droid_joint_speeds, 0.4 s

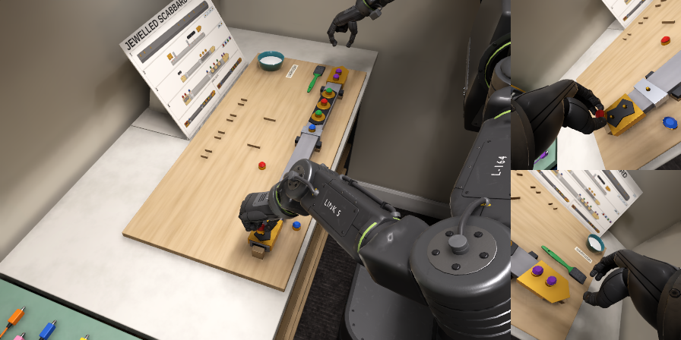R joints 85 92 -108 122 49 -42 48, 431 -385 125, 0 -1 -100, 100 1 0, 28, tips 12 19 104, 20 59 105, 6 60 105, -9 34 55, -18 33 50. L joints 82 84 -112 128 31 -45 68, 423 318 94, 1 0 -100, -100 4 -1, 11, tips 13 -27 104, 20 -50 106, 5 -51 105, -8 -35 48, -18 -35 43. Torso joints 734. Base. Camera 237 763 744, 28 -64 -71, -93 -37 -3

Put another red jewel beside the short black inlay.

[0.00, 0.00, 0.00, 0.00, 0.00, 0.00, 0.00, 0.65, 0.000, 0.000, 0.000, 0.000, 0.000, 0.000, 0.000, 0.000, 0.000, 0.000, 0.000, 0.000, 0.000, 0.000, 0.000, -0.02, -0.02, 0.00, 0.01, -0.06, -0.04, 0.07, 1.00, 0.000, 0.000, 0.000, 0.000, 0.000, 0.000, 0.000, 0.000, 0.000, 0.000, 0.000, 0.000, 0.000, 0.000, 0.000, 0.000, 0.000, 0.000, 0.000]
